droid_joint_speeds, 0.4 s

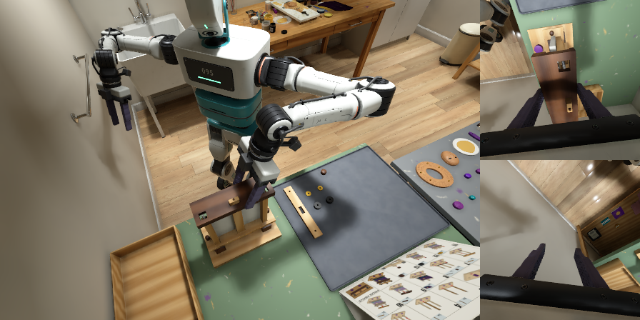R joints 94 86 -76 137 87 -89 51, 375 -330 265, 35 0 -94, 0 100 0, 66. L joints 126 70 -108 111 106 -80 2, 461 296 319, 27 -21 -94, 62 79 0, 75. Torso joints 392. Base. Camera 715 474 906, -49 -33 -81, -47 88 -8

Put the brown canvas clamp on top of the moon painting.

[0.00, 0.00, 0.00, 0.00, 0.00, 0.00, 0.00, 0.48, -0.05, 0.02, -0.02, 0.03, -0.05, 0.05, 0.00, 0.49, 0.000, 0.000, 0.000, 0.000]
